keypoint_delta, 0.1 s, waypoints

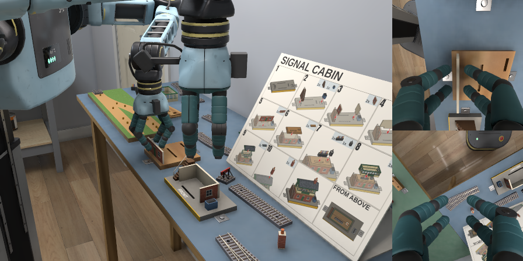R 10 218 494, 0 100 0, 5 0 100, 27, tips 19 -22 131, 19 22 131, -19 22 131, -19 -22 131. L -114 403 914, 0 100 1, 89 0 45, 19, tips 19 17 131, 19 -18 131, -19 -17 131, -19 17 131. Base. Camera 1310, 0 38 93, 100 1 0

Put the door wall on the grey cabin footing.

R500500500501500505500500496t500500499i500500500m500500500r500500500 L501500501494500496503499500t500496500i500505500m500505500r500495500 B500500499
